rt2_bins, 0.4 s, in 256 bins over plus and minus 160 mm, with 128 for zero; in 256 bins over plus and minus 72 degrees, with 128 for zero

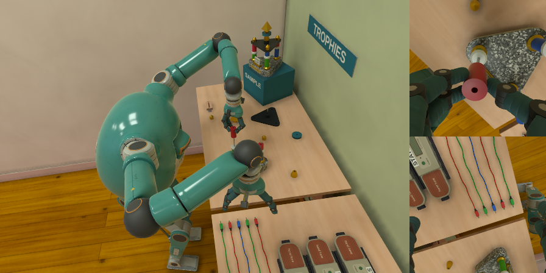R 432 -382 307, 0 1 -100, -99 14 0, 126, tips 0 -75 146, 12 74 147, -12 74 147. L 379 101 207, -3 3 -100, 83 -56 -4, 17, tips 0 17 145, 12 -18 147, -12 -18 146. Base. Camera 422 -884 1056, -14 74 -66, 99 8 -11

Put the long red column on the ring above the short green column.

0 128 128 128 128 128 128 0 128 128 128 128 128 128 128 128 128 128 128 90 128 128 128 250 128 128 128 128 128 128 128 128 128 128 128 128
